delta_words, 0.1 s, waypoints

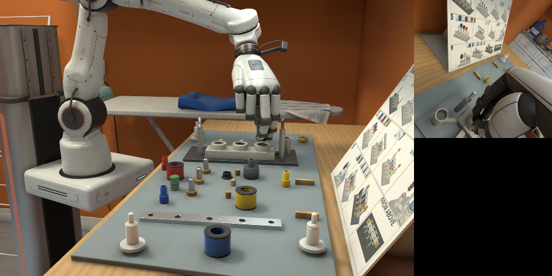R 140 234 931, 0 100 1, 15 1 -99, 9, tips 22 49 177, 34 77 178, 9 80 179, -15 61 79, -31 59 72. Base. Camera 320, 0 26 97, 100 1 0

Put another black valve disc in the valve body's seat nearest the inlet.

R right 2 down 4 away 2 tipnear 5 tipleft 3 close 9t501509497i499496499m500493497r500501500l501499501 B500500500
